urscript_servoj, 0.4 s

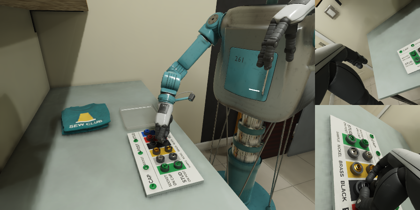R joints 42 19 -51 94 28 -65 19, 519 -43 26, 3 2 -100, 83 55 3, 5, tips 17 32 106, 18 59 108, 6 44 69. L joints 90 55 -48 136 77 -109 70, 398 222 350, 0 0 -100, -100 0 0, 96, tips 15 12 123, 21 -106 124, 4 -106 125. Torso joints 327. Base. Camera 866 431 429, -51 -76 -41, -83 56 0
servoj([0.7398, 0.3395, -0.8956, 1.6398, 0.4924, -1.1321, 0.3296]) # right
rq_move(242) # right
set_thumb([0.017, 0.032, 0.106]) # right
set_index([0.018, 0.059, 0.108]) # right
set_middle([0.006, 0.044, 0.069]) # right
servoj([1.5754, 0.9596, -0.8366, 2.3712, 1.3354, -1.9101, 1.2167]) # left
rq_move(0) # left
set_thumb([0.015, 0.012, 0.123]) # left
set_index([0.021, -0.106, 0.124]) # left
set_middle([0.004, -0.106, 0.125]) # left
set_torso([0.327])
set_base([0.000, 0.000, 0.0000])

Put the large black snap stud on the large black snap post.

servoj([0.7338, 0.3367, -0.8989, 1.6224, 0.4882, -1.1125, 0.3234]) # right
rq_move(250) # right
set_thumb([0.017, 0.033, 0.105]) # right
set_index([0.018, 0.056, 0.107]) # right
